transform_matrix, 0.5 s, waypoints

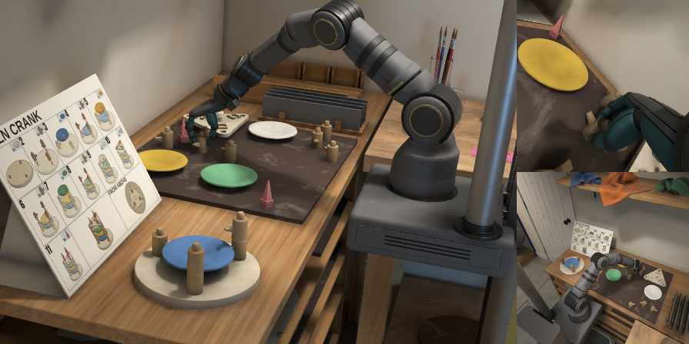R 602 -176 904, 0 0 -100, 100 -1 0, 21, tips 12 22 104, 18 55 105, 4 56 105. Base. Camera -5 1542 1589, 24 -89 -39, -96 -28 6
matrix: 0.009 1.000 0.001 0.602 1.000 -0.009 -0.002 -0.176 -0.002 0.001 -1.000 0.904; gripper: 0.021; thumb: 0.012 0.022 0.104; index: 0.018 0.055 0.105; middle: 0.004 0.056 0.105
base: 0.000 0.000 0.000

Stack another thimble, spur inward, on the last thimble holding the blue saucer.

matrix: -0.126 0.992 0.003 0.593 0.992 0.127 -0.003 -0.134 -0.004 0.003 -1.000 0.974; gripper: 0.006; thumb: 0.014 0.037 0.100; index: 0.018 0.044 0.101; middle: 0.004 0.050 0.103
